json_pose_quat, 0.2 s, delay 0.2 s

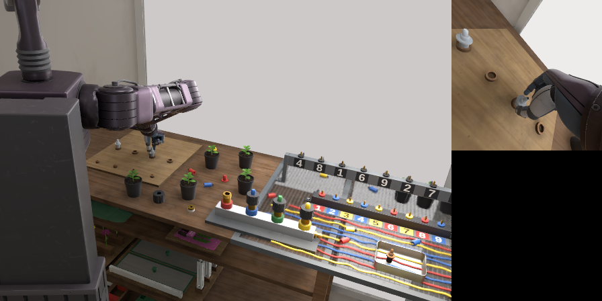R 593 -185 43, 0 0 -100, 96 -28 0, 16, tips 13 20 105, 13 60 106, 5 36 62, -8 34 56, -18 33 50. Base. Camera -842 -345 773, 89 -8 -45, -7 -100 5
{"arm": {"position": [0.593, -0.185, 0.043], "rotation": [0.000, 0.800, 0.600, -0.001], "gripper": 0.016, "thumb": [0.013, 0.020, 0.105], "index": [0.013, 0.060, 0.106], "middle": [0.005, 0.036, 0.062], "ring": [-0.008, 0.034, 0.056], "little": [-0.018, 0.033, 0.050]}, "base": [0.000, 0.000, 0.000]}

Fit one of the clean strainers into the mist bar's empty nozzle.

{"arm": {"rotation": [0.000, 0.800, 0.600, 0.000], "gripper": 0.007, "thumb": [0.013, 0.025, 0.105], "index": [0.013, 0.054, 0.106], "ring": [-0.008, 0.034, 0.055], "little": [-0.018, 0.033, 0.049]}}
